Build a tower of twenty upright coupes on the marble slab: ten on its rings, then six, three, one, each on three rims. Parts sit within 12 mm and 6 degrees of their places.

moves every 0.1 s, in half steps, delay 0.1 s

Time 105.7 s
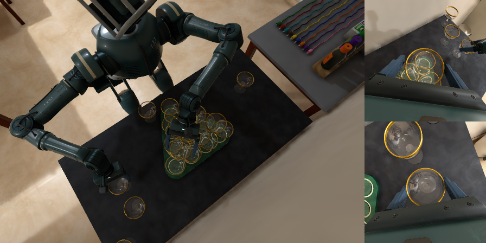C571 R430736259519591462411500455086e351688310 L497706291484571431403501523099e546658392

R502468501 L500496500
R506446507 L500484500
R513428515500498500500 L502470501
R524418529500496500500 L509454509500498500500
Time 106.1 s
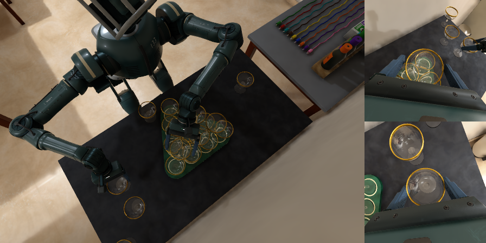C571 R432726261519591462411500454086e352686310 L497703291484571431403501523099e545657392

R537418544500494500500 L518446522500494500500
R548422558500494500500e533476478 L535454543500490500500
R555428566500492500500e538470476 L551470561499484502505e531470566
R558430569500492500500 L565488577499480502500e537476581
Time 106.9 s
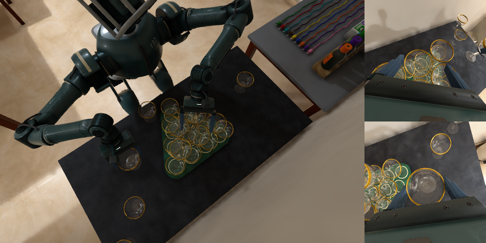C571 R451697285523591465417499445086e370674300 L517694315498570429400500503104e557650421

R558432569501492498500 L575506589501478498500
R558432569500492500500e572442492 L575506589501478498500
R558432569500490500500e566428505 L575510589502478501500
R558436569500490500500e563426512 L573516585502478501500
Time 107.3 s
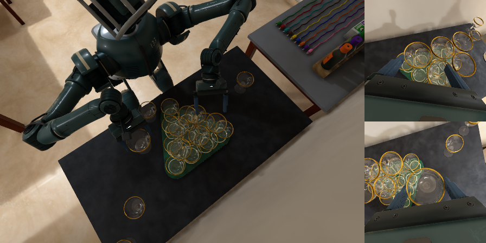C571 R463683300525591466420500440086e385662298 L533695334510570430401500486104e562656442

R559442572500490500500e560424522 L573524585500478500500
R562454576500492500500e564432524 L571534584501478498500
R565464582501490498500e572444525 L571542584503478499500
R568476585501488498500 L570542582500480500500
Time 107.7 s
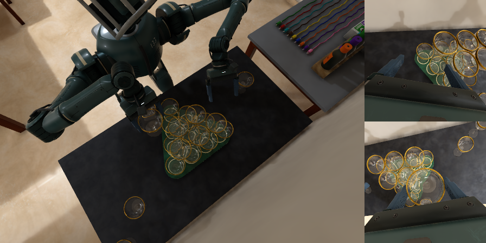C571 R475672316527591468424499435086e399648303 L548701352521570432404500471104e563667462

R568484585500488500500 L570544582500480500500
R564496579500490500500 L569546583502478501500
R556510569501492498500 L569544583500478500500
R540538550501494498500 L569544583501480498500
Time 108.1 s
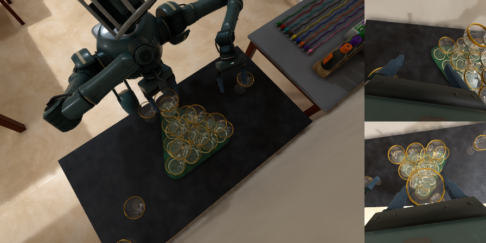C571 R489670333529591470430500429086e415642309 L562710370530571436410500457104e557684480

R526562534500496500500 L569542583501480498500
R510580516 L563540576502480501500e449568556
R502584505500498500500 L557534567500482500500
R498566499 L541524548500488500500
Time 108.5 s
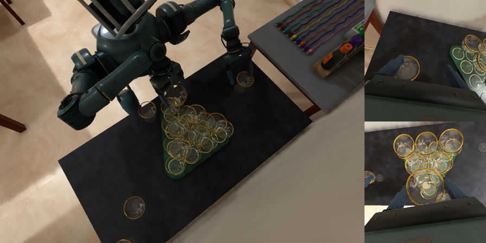C571 R493683340530591471431500427086e420646307 L576719386539571441417500445104e547698493

R498540499 L525516532501492498500
R500518500 L513508515
R500510500 L506504507500498500500
hold
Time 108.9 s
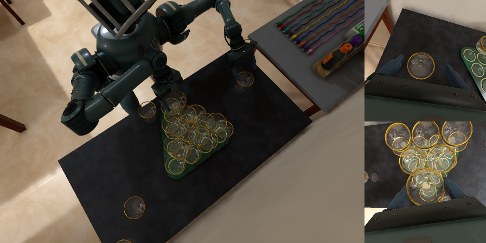C571 R493691339530591471432500427086e421649306 L581722392542570443419500441104e543701496

L502500501
hold
hold
R500508500 L504510495
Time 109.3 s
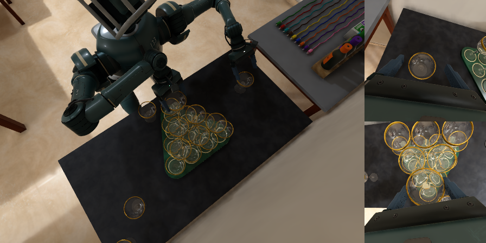C571 R493692339530591471432500427086e421649306 L581722393542571443420500440104e543701496

R499520502 L509522491
R500534500 L510538489
R500542500501500498500 L510548489
R499544502e501514494 L508548493502500501500
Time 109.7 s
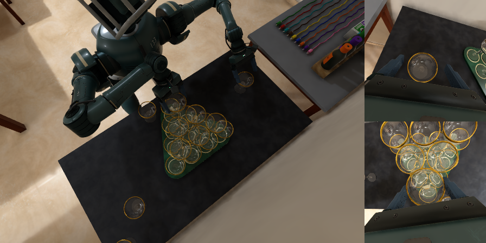C571 R493698339531591471432500427086e421652304 L583729391542571443420500440104e544699495

R499540502 L504542495e508480497
R499532502 L501528498e504480500
R500524500 L501518498500500500478e503488499
R500514500 Le502492501
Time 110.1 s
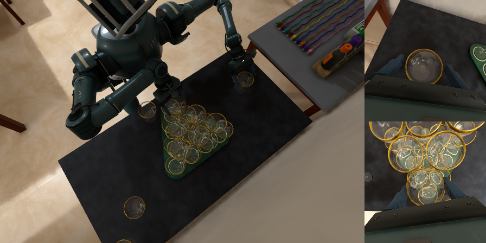C571 R493705339531591471431500427086e422654303 L584736390542571444420500440099e545696495

R500508500 L500504500
R500504500
R500502500500500500513
R500500500 L500500500
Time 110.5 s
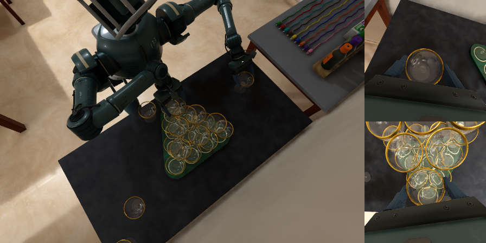C571 R493706340531591471431500427089e422655303 L584736390542571444420500440086e546695495

L500498500
hold
L500496500
L500484500
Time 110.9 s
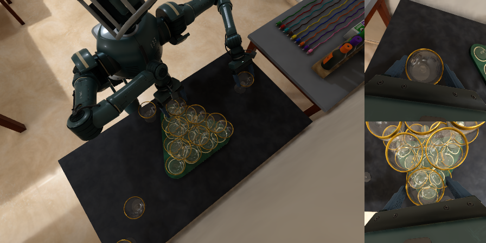C571 R493706340531591471431500427099e422655303 L584736390542571444420500440086e546695495

R500496500 L498468499
R500484500 L494444493500502500500
R498472499 L488426483498504499500
R494456490498500499500 L475416468498508499500
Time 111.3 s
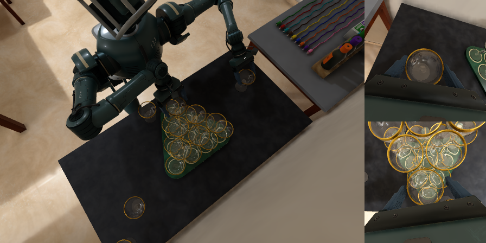C571 R493702339531591471432500427099e422653304 L582723388541571443419500442086e547694494

R489448477 L461416455500512500500
R480456453498502499500 L452420442500516500500
R472470434498504499505 L445424434500518500500
R462488416497506496500 L442426431500518500500
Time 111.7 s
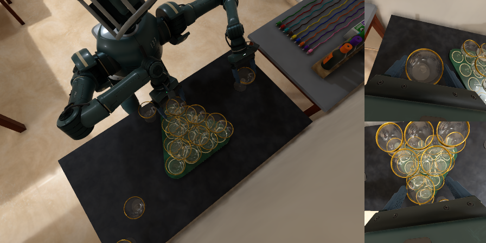C571 R490694331531590470431500428100e413652302 L573709377535571439413500450086e555687484

R458500407497506496500 L442428431500518500500e535438435
R454506401496504498500 L442426431498520499500e527432433
R455504399495504497500 L443426433498520499500
R454506401495506496500 L441428432500520500500
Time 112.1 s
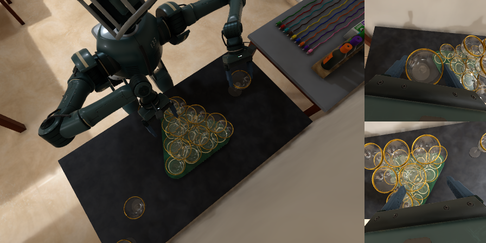C571 R480695308533588466428500431104e396659298 L559691361525571434407500464086e562673470

R454508401495506496500 L442428431500518500500
R455512399496506498500e430530502 L440426430500518500500
R456516402496506498500e438528506 L441428432498518499500
R457524404495506497500e444534507 L440430430497520501500
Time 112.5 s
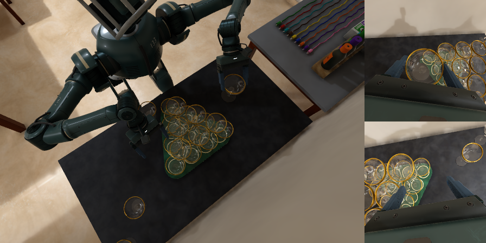C571 R471697289533587463425500433104e381666298 L549678348518571432403500475086e563660454

R457534409495504496500e447536508 L438438426497520501500
R459542410495504496500 L435444423500522500500
R459544410496504498500 L433450422500522500500
R459546410496504498500 L433456422500522500500e474462419
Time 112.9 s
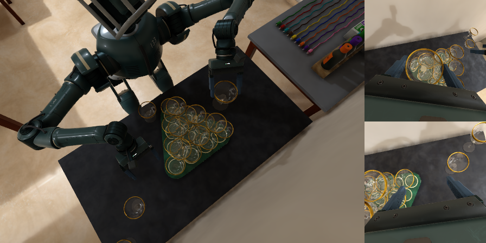C571 R463705270534585460423500436104e371674300 L535666332506571430400500491086e560650436

R460546411495506497500 L436464425498520499500e471468425
R460546412495506496500 L443478438498518499500e476482438
R460546412497504496500 L457496451497514501500e483494452
R461544418496504498500 L476510471499508502500
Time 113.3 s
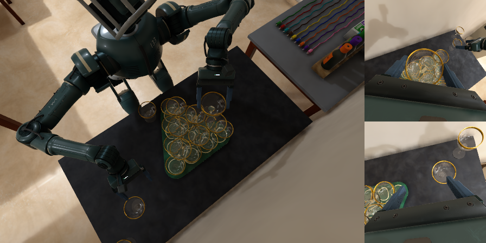C571 R454715251535583457421501439104e366679301 L523661318497571430400500504086e555645423

R468536427496504498500 L490514489500504500500
R476526449496504498500 L497510496
R484516468 L500506500
R492508483 L500502500
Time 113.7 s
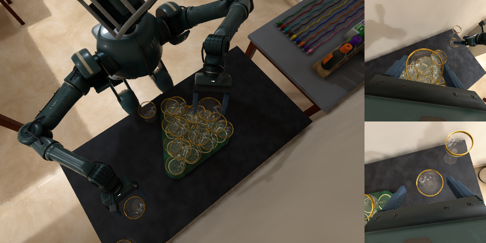C571 R449721239534582454420500440104e365682301 L522664317496571430400500506086e554646421

R497502492
L500500500
R500500500
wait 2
R504512497 L499510502
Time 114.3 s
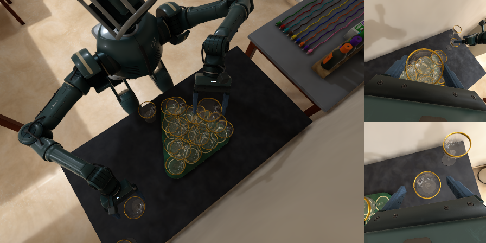C571 R449721238534582454420500440104e365682301 L522664317496571430400500506086e554646421

R505524494 L498520504
R507540490 L501536503
R507548490e509506495 L499542502
R505550494 L499544502
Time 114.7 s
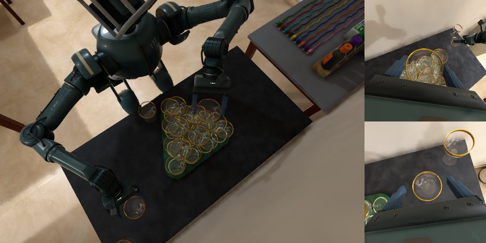C571 R450727236534582454420500440104e367684300 L522669317496571430400500506086e556648422

R504542495 L499540502
R501530498 L499532502
R500518500500500500478 L500522500
R500508500 L499516502
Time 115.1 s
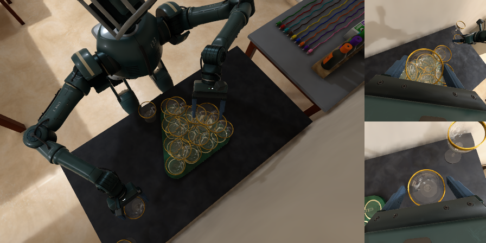C571 R451735235534582454420500440103e368685300 L522677317496571430400500506086e558650422

L500510500
L500504500
L500504500500500500513
L500502500
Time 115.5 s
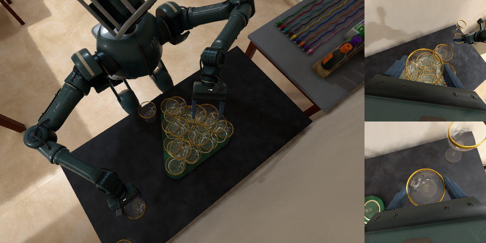C571 R451736235534582454420500440087e368685300 L522679317496571430400500506089e558651422

R500498500
hold
R500496500
R500484500
